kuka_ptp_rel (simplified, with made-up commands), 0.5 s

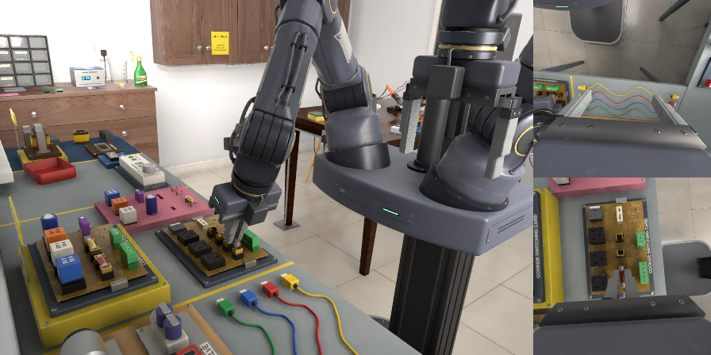R joints -35 65 -11 77 -31 67 -41, 501 -39 57, -1 -42 -91, -100 2 0, 9. L joints -22 2 -17 109 -21 72 11, 361 256 265, 0 0 -100, 0 100 0, 110. Torso joints 516. Base. Camera 855 522 414, -57 -75 -35, -80 60 3

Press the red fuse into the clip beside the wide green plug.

R: PTP_REL {A1 -0.29, A2 2.32, A3 -1.67, A4 -0.30, A5 1.19, A6 -2.30, A7 -0.23}
R: GRIP(0.0)
L: PTP_REL {A1 0.01, A2 0.13, A3 -0.01, A4 -0.21, A5 0.06, A6 0.11, A7 -0.07}
